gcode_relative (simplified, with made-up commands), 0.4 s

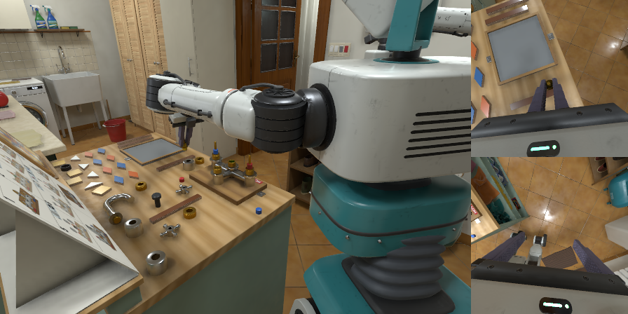R 384 -216 260, 0 0 -100, 0 -100 0, 128. L 686 417 71, 41 16 -90, 37 -93 0, 17. Base. Camera -369 388 481, 89 -16 -42, -18 -98 -2

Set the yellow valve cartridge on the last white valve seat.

T2 G91 G1 X-70.7 Y-28.1 Z32.3 A-0.4 B0.4 C0.0 S9.7
